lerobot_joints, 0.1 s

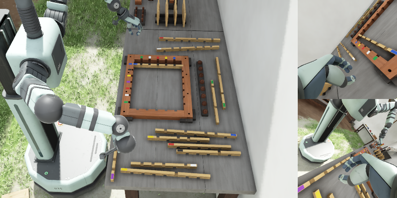R joints 134 49 20 82 52 -68 -167, 420 -368 111, -2 0 -100, -31 95 1, 17, tips 13 24 105, 20 54 105, 5 54 106, -9 34 56. L joints 169 39 -14 130 14 10 -33, 438 357 132, 2 0 -100, -100 -9 -2, 17, tips 12 -25 104, 20 -54 105, 6 -54 105, -8 -34 55. Torso joints 636. Base. Camera 561 -1008 1160, -2 65 -76, 100 4 1
{"right_j1.pos": 134.3, "right_j2.pos": 49.2, "right_j3.pos": 19.7, "right_j4.pos": 82.3, "right_j5.pos": 52.2, "right_j6.pos": -68.5, "right_j7.pos": -167.4, "right_grip.pos": 22, "right_thumb_x.pos": 12.6, "right_thumb_y.pos": 24.2, "right_thumb_z.pos": 104.6, "right_index_x.pos": 19.5, "right_index_y.pos": 54.1, "right_index_z.pos": 105.1, "right_middle_x.pos": 5.1, "right_middle_y.pos": 54.3, "right_middle_z.pos": 105.5, "right_ring_x.pos": -8.6, "right_ring_y.pos": 33.7, "right_ring_z.pos": 55.8, "left_j1.pos": 168.6, "left_j2.pos": 38.6, "left_j3.pos": -14.2, "left_j4.pos": 129.6, "left_j5.pos": 14.3, "left_j6.pos": 10.4, "left_j7.pos": -33.2, "left_grip.pos": 21, "left_thumb_x.pos": 12.3, "left_thumb_y.pos": -24.9, "left_thumb_z.pos": 104.0, "left_index_x.pos": 19.8, "left_index_y.pos": -54.3, "left_index_z.pos": 104.8, "left_middle_x.pos": 5.6, "left_middle_y.pos": -54.5, "left_middle_z.pos": 104.9, "left_ring_x.pos": -8.5, "left_ring_y.pos": -33.8, "left_ring_z.pos": 55.4, "t1.pos": 636.5, "forward.pos": 0.0, "left.pos": 0.0, "turn_left.pos": 0.0}

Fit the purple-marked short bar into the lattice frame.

{"right_j1.pos": 132.8, "right_j2.pos": 38.5, "right_j3.pos": 8.8, "right_j4.pos": 82.4, "right_j5.pos": 38.4, "right_j6.pos": -75.4, "right_j7.pos": -173.1, "right_grip.pos": 22, "right_thumb_x.pos": 12.7, "right_thumb_y.pos": 23.9, "right_thumb_z.pos": 104.7, "right_index_x.pos": 19.7, "right_index_y.pos": 54.9, "right_index_z.pos": 105.4, "right_middle_x.pos": 5.1, "right_middle_y.pos": 54.1, "right_middle_z.pos": 105.4, "right_ring_x.pos": -8.6, "right_ring_y.pos": 34.1, "right_ring_z.pos": 55.6, "left_j1.pos": 169.7, "left_j2.pos": 35.0, "left_j3.pos": -27.5, "left_j4.pos": 123.6, "left_j5.pos": -4.1, "left_j6.pos": -3.8, "left_j7.pos": -51.2, "left_grip.pos": 21, "left_thumb_x.pos": 12.4, "left_thumb_y.pos": -24.7, "left_thumb_z.pos": 104.1, "left_index_x.pos": 19.7, "left_index_y.pos": -53.6, "left_index_z.pos": 104.7, "left_middle_x.pos": 5.6, "left_middle_y.pos": -54.5, "left_middle_z.pos": 104.9, "left_ring_x.pos": -8.5, "left_ring_y.pos": -33.9, "left_ring_z.pos": 54.8, "t1.pos": 637.0, "forward.pos": 0.1, "left.pos": 0.0, "turn_left.pos": 0.0}
